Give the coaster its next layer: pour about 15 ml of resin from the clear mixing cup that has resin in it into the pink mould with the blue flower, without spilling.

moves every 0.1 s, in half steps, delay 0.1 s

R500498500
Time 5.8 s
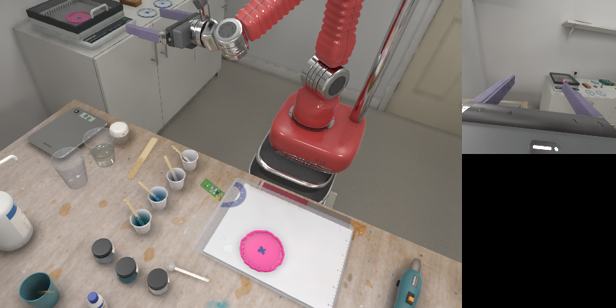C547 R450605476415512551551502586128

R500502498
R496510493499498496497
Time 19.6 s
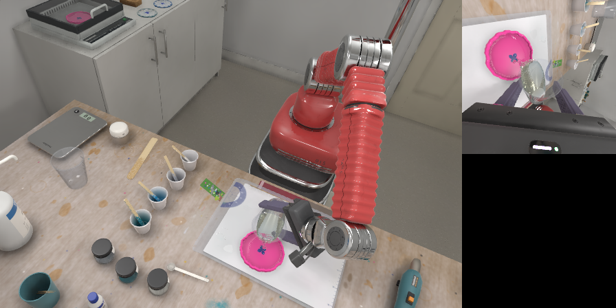C547 R543689372459568560454427551077

hold
hold
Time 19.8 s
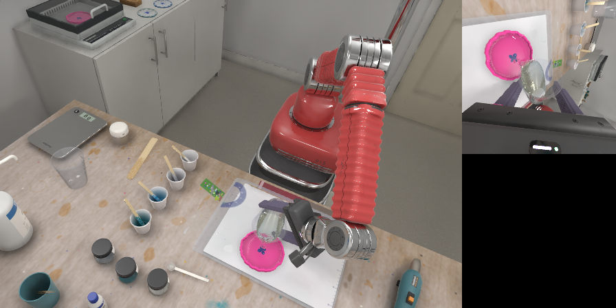C547 R543689372459568560454427551077

R500496500496500503500
R500496502491500504500
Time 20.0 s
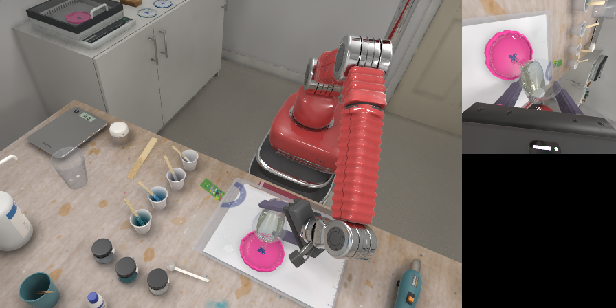C547 R543689372459568560454427551077

R502494502485500505500
R502492502481500506500
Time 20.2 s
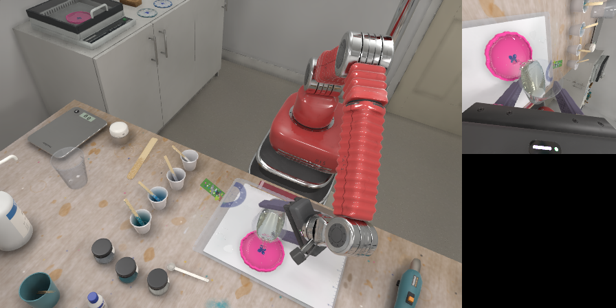C547 R543689372457570557455429554077

R502490502481500508500
R500490502483500508500
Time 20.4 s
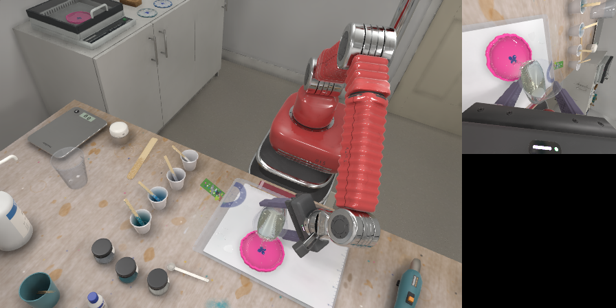C547 R544688372455573552457432559077

R500492500487500505500
R500494500490500502500
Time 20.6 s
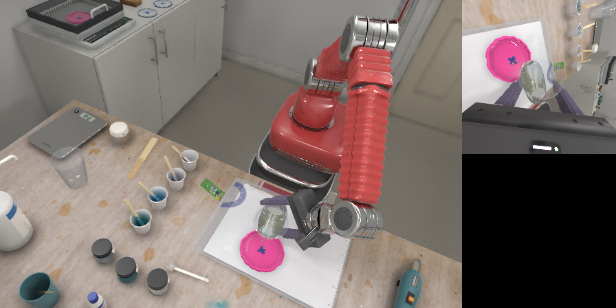C547 R543688372453574548459434563077

R500494500494500501500
R500496500496500503500
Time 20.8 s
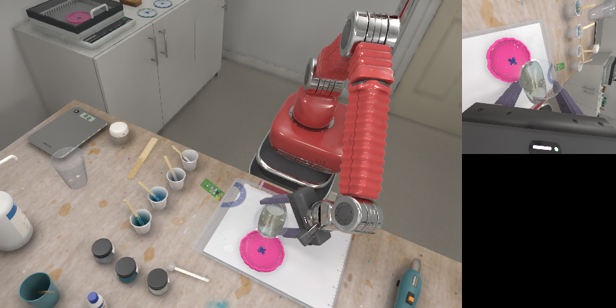C547 R543687372453576545459436565077

R500496500
R500496500496500501500
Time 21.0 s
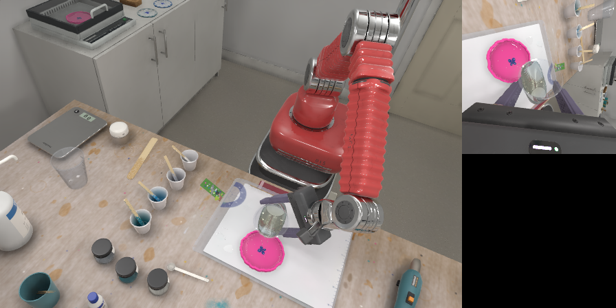C547 R543687372452576544460436566077

R500496500496500501500
hold
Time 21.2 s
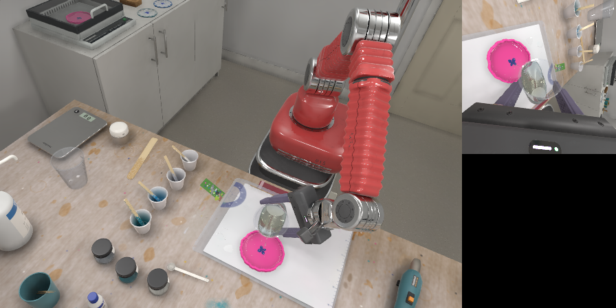C547 R543687372452576543460437567077

R502496500498500502500
R502494500496500503500
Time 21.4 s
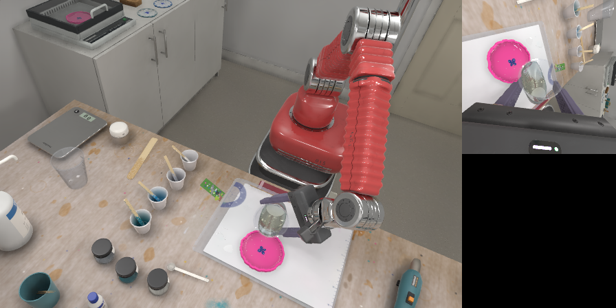C547 R543687372452576543460437567077

R500494500494500501500
R500496502494500501500
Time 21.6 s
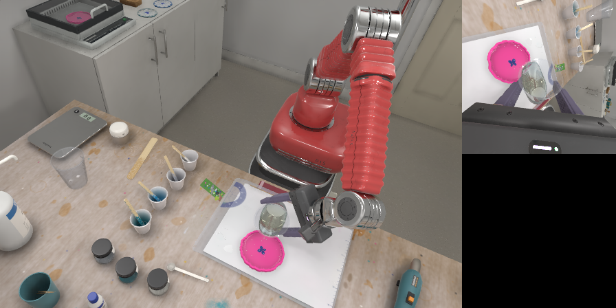C547 R543687372451577542461438568077

R500496502495500503500
R500494500493500504500
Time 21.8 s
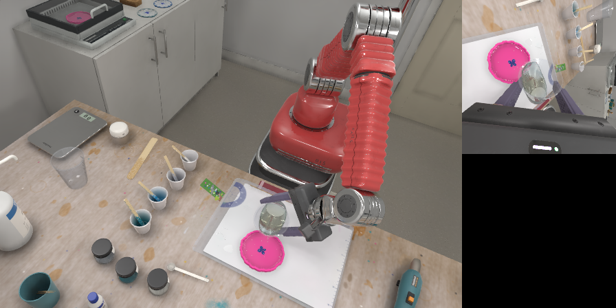C547 R543687372451577540461439569077

R500494498487500505500
R500492498479500506500
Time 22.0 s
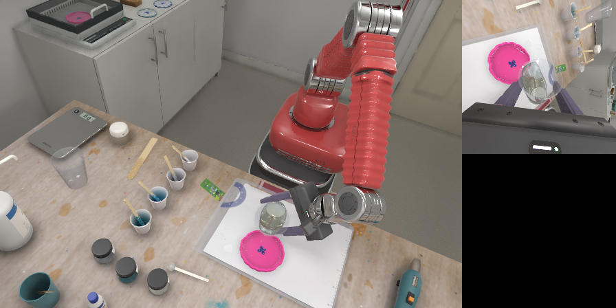C547 R543687372449578538462441571077

R501492496475500509500
R499490494471500510500
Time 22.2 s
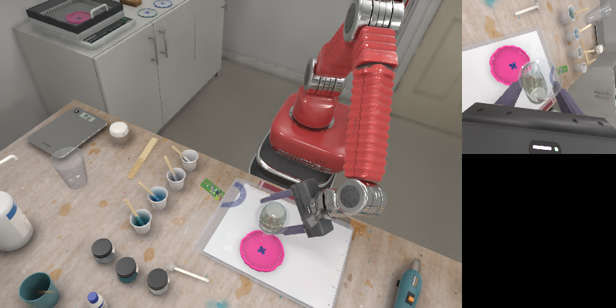C547 R543686371447579531464446576077

R498492492470500512500
R497492495470500512500
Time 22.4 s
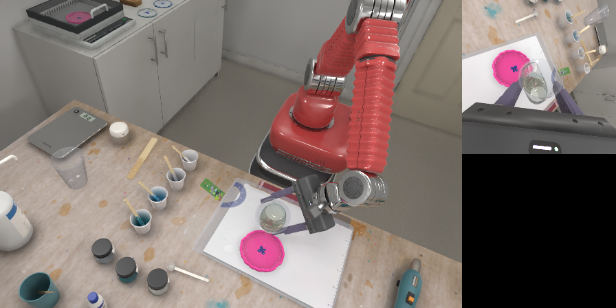C547 R543686371444580522466453582077

R496494493470500512500
R496494491470500512500
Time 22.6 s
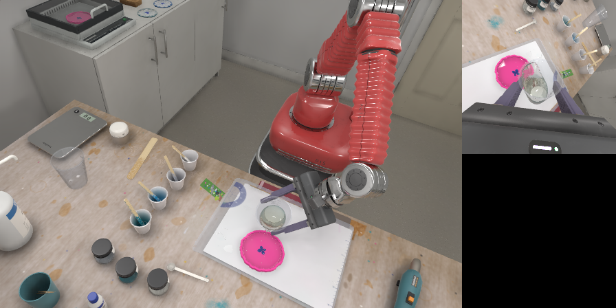C547 R542685370440579514468461586077

R498496488470500512500
R498498488469500510500
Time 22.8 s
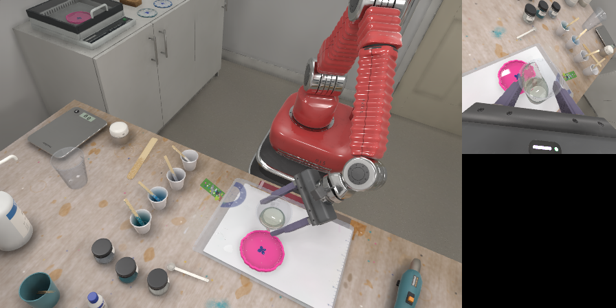C547 R542685369436577505470469590077

R496498489469500510500
R496498489470500512500
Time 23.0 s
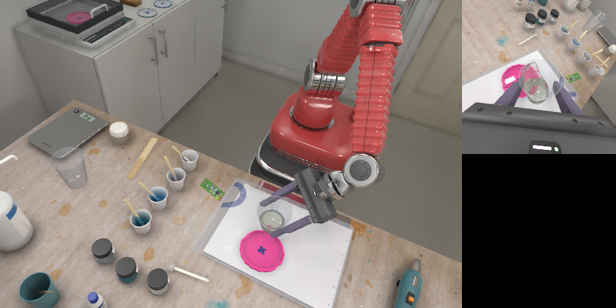C547 R542685367434575496471479593077

R496500489472500512500
R498500488473500510500
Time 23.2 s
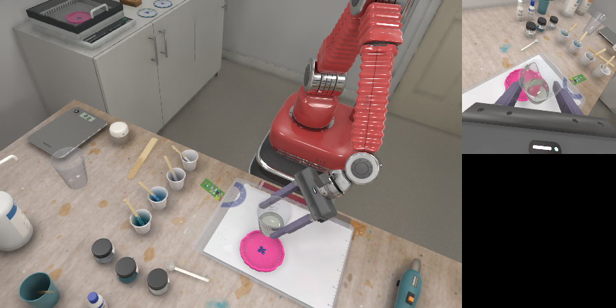C547 R541685366430570488472487595077

R498500490481500506500
R498500492487500505500
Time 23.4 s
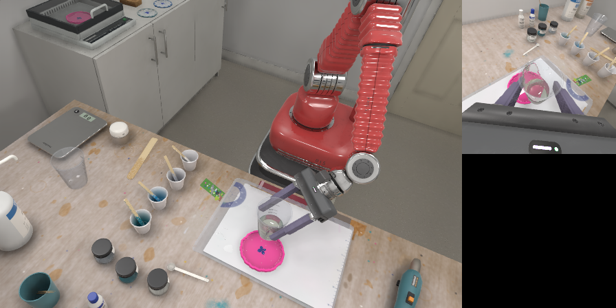C547 R541686365428567482472495596077

R497500496493500504500
R498498500495500503500
